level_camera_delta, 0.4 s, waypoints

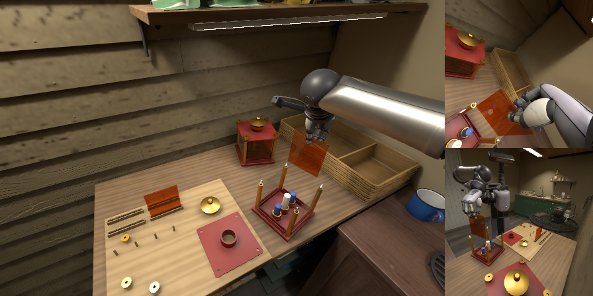R 241 316 447, 1 100 1, 67 -2 74, 2, tips 13 31 105, 18 45 106, 4 46 105, -11 42 102. Base. Camera 594, 0 61 79, 100 0 0

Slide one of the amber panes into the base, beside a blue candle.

R512513500500504500498t501505498i500498499m500500500r500499500 B500500500
